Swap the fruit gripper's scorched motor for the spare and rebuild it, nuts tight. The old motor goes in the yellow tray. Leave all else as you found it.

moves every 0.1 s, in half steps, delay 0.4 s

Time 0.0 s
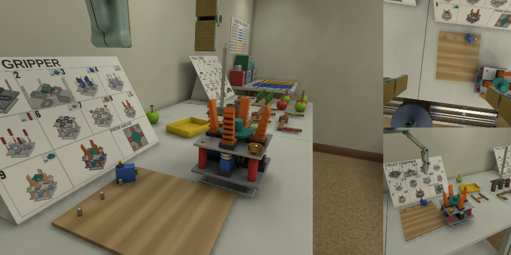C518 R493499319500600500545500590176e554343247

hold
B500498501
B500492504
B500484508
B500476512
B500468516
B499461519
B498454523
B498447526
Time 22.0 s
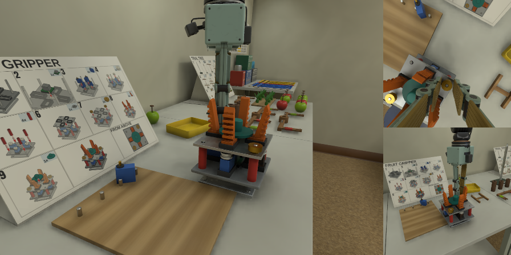C518 R517536385502600493523506597031e577362347

R500500500501586496500
R500500500501586496500
R500500500502586494500
R500500500502584494500
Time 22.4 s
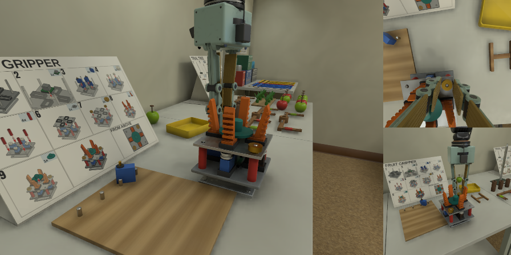C518 R517536385502600494575502566031e577362347

R500500500502586494500
R500500500502586494500
R500500500502586494500
R500500500502586494500
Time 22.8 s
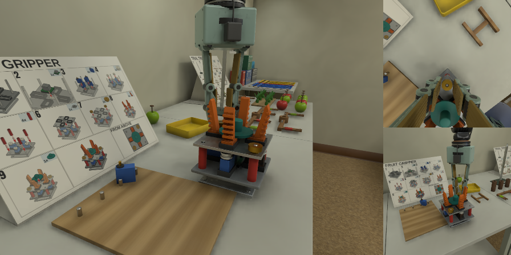C518 R517537385502600494600498509031e577362347

R500498500501586496500
R500500500501586496500
R500502500502584494500
R500500500502584494500
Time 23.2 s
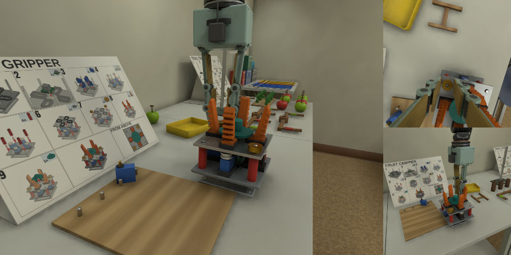C518 R517536385502600494586495449031e577362347

R498500499505578497500
R501500498510572500500
R500500497512568502500
R501498498509548502500
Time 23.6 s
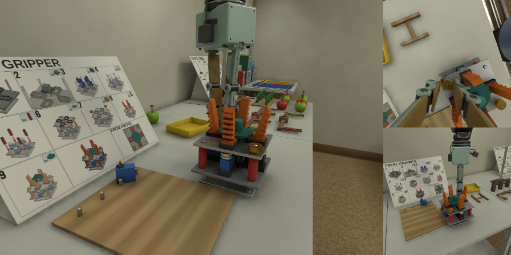C518 R517537385502600494541493409031e577362347

R500498500
hold
hold
R500500500501496498469
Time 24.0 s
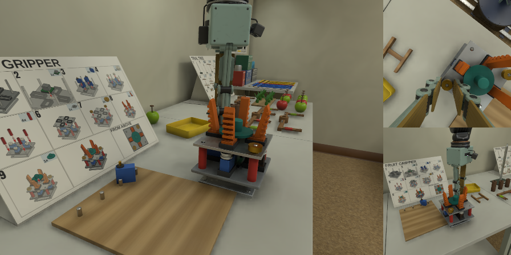C518 R517537385500600499495499400031e578359345

R500500500501488498500
R498500499500460500500
R500500500500430500500
R500500500500416500500
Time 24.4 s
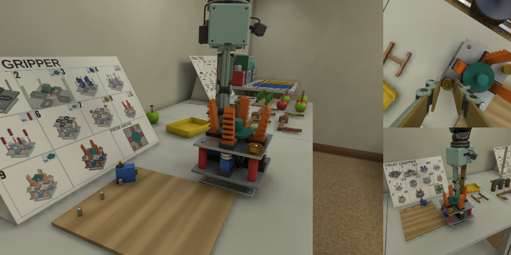C518 R517536385500600500495500400031e578359344

R500500500500414500500
R500500500500414500500
R500500500500414500500
R500500500500414500500
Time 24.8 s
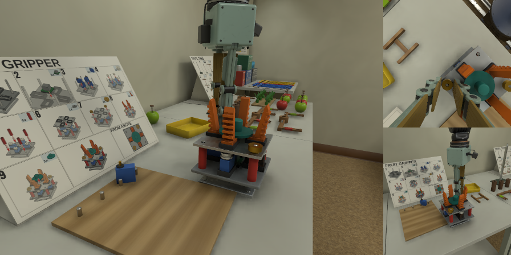C518 R517536385500600500536500407025e578359344

R500500500500414500500
R500500500500414500500
R500500500500414500500
R500500500500414500500
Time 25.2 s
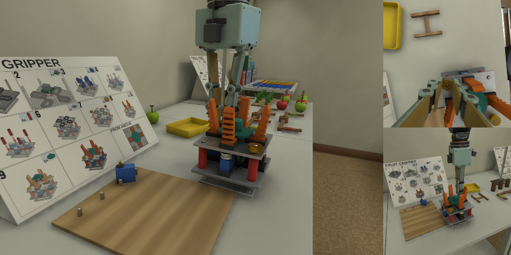C518 R517536385500600500584500445024e578359344

R500500500500414500500
R500500500500414500500
R500500500500414500500
R500500500500414500500
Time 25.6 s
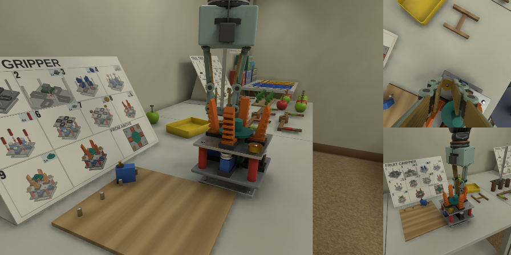C518 R517536385500600500600500505024e578359344

R500500500500414500500
R500500500500414500500
R500500500500414500500
R500500500500414500500
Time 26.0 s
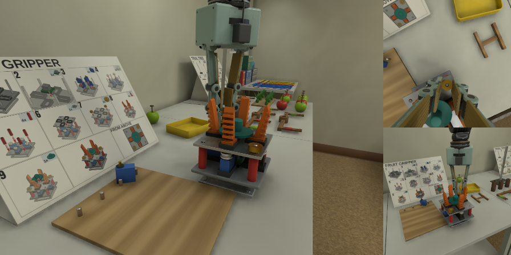C518 R517536385500600500578500562024e578359344

R500500500500414500500
R500500500500414500500
R500500500500414500500
R500500500500414500500
